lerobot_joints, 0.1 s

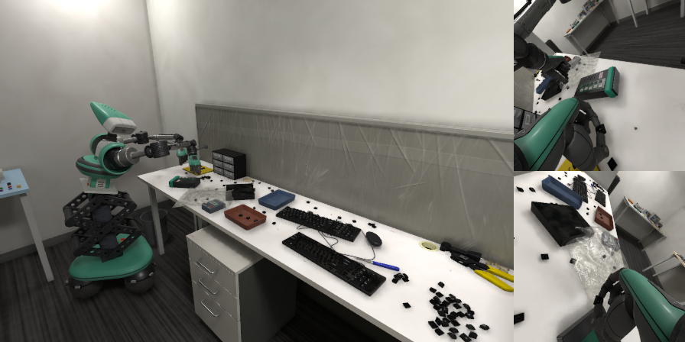R joints 132 51 -117 95 82 -110 142, 552 -346 87, 1 1 -100, -24 -97 -1, 4, tips 18 33 106, 18 60 107, 7 45 65, -10 43 57, -22 41 52. L joints 110 21 -89 78 120 -68 -52, 547 -56 85, -1 0 -100, 23 97 -1, 3, tips 18 -34 106, 18 -60 108, 6 -45 64, -10 -42 57, -22 -41 52. Torso joints 109. Base. Camera -158 -1957 702, 57 76 -33, 80 -60 -1
{"right_j1.pos": 132.3, "right_j2.pos": 50.7, "right_j3.pos": -116.7, "right_j4.pos": 95.3, "right_j5.pos": 82.0, "right_j6.pos": -110.4, "right_j7.pos": 141.6, "right_grip.pos": 4, "right_thumb_x.pos": 17.8, "right_thumb_y.pos": 33.4, "right_thumb_z.pos": 106.0, "right_index_x.pos": 18.2, "right_index_y.pos": 59.7, "right_index_z.pos": 107.3, "right_middle_x.pos": 6.6, "right_middle_y.pos": 44.6, "right_middle_z.pos": 64.9, "right_ring_x.pos": -10.1, "right_ring_y.pos": 42.7, "right_ring_z.pos": 57.0, "right_little_x.pos": -21.5, "right_little_y.pos": 40.8, "right_little_z.pos": 52.2, "left_j1.pos": 110.3, "left_j2.pos": 21.4, "left_j3.pos": -88.6, "left_j4.pos": 78.1, "left_j5.pos": 119.9, "left_j6.pos": -67.7, "left_j7.pos": -51.9, "left_grip.pos": 4, "left_thumb_x.pos": 18.0, "left_thumb_y.pos": -33.6, "left_thumb_z.pos": 106.2, "left_index_x.pos": 18.5, "left_index_y.pos": -59.5, "left_index_z.pos": 107.6, "left_middle_x.pos": 6.2, "left_middle_y.pos": -44.5, "left_middle_z.pos": 64.2, "left_ring_x.pos": -10.0, "left_ring_y.pos": -42.2, "left_ring_z.pos": 57.4, "left_little_x.pos": -21.7, "left_little_y.pos": -41.0, "left_little_z.pos": 52.4, "t1.pos": 108.9, "forward.pos": 0.0, "left.pos": 0.0, "turn_left.pos": 0.0}

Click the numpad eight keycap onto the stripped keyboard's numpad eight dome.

{"right_j1.pos": 132.3, "right_j2.pos": 50.8, "right_j3.pos": -116.7, "right_j4.pos": 95.4, "right_j5.pos": 82.0, "right_j6.pos": -110.3, "right_j7.pos": 141.6, "right_grip.pos": 0, "right_thumb_x.pos": 17.5, "right_thumb_y.pos": 37.4, "right_thumb_z.pos": 105.0, "right_index_x.pos": 18.8, "right_index_y.pos": 56.6, "right_index_z.pos": 105.9, "right_middle_x.pos": 6.6, "right_middle_y.pos": 44.1, "right_middle_z.pos": 65.2, "right_ring_x.pos": -10.3, "right_ring_y.pos": 42.1, "right_ring_z.pos": 57.2, "right_little_x.pos": -20.9, "right_little_y.pos": 40.4, "right_little_z.pos": 52.7, "left_j1.pos": 110.4, "left_j2.pos": 21.2, "left_j3.pos": -88.7, "left_j4.pos": 78.0, "left_j5.pos": 119.9, "left_j6.pos": -67.7, "left_j7.pos": -51.8, "left_grip.pos": 0, "left_thumb_x.pos": 18.5, "left_thumb_y.pos": -37.5, "left_thumb_z.pos": 104.8, "left_index_x.pos": 19.1, "left_index_y.pos": -56.0, "left_index_z.pos": 105.7, "left_middle_x.pos": 6.2, "left_middle_y.pos": -44.6, "left_middle_z.pos": 64.1, "left_ring_x.pos": -10.1, "left_ring_y.pos": -42.5, "left_ring_z.pos": 57.3, "left_little_x.pos": -21.3, "left_little_y.pos": -41.0, "left_little_z.pos": 52.4, "t1.pos": 108.9, "forward.pos": -2.6, "left.pos": -22.2, "turn_left.pos": 0.2}
